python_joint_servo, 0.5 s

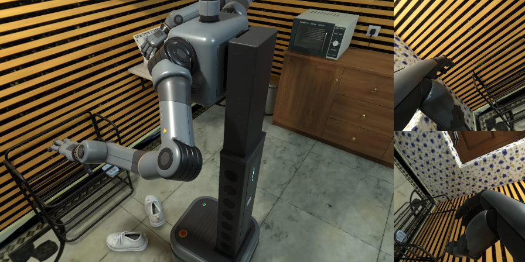R joints 65 103 -73 135 105 -24 -52, 516 -217 1130, 47 1 -88, 14 99 8, 43, tips 17 17 124, 26 78 125, 6 75 125, -15 72 121. L joints -47 47 2 122 6 -12 39, 398 418 954, 40 -1 -92, -92 1 -40, 96, tips 17 37 107, 32 -130 106, 6 -131 108, -21 -131 104. Torso joints 787. Base. Camera -399 788 1642, 43 -67 -60, -85 -53 -2
right.servo_j([1.126, 1.792, -1.279, 2.349, 1.832, -0.411, -0.900])
right.gripper.move(0.043)
right.move_thumb(0.017, 0.017, 0.124)
right.move_index(0.026, 0.078, 0.125)
right.move_middle(0.006, 0.075, 0.125)
right.move_ring(-0.015, 0.072, 0.121)
left.servo_j([-0.813, 0.822, 0.042, 2.133, 0.096, -0.204, 0.680])
left.gripper.move(0.096)
left.move_thumb(0.017, 0.037, 0.107)
left.move_index(0.032, -0.130, 0.106)
left.move_middle(0.006, -0.131, 0.108)
left.move_ring(-0.021, -0.131, 0.104)
torso.move(0.787)
base.move(0.000, 0.000, 0.000)

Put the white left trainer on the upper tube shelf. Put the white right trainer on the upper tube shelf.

right.gripper.move(0.096)
right.move_thumb(0.017, -0.036, 0.107)
right.move_index(0.032, 0.130, 0.106)
right.move_middle(0.006, 0.131, 0.108)
right.move_ring(-0.021, 0.131, 0.104)
left.move_thumb(0.017, 0.037, 0.106)
left.move_middle(0.006, -0.131, 0.107)
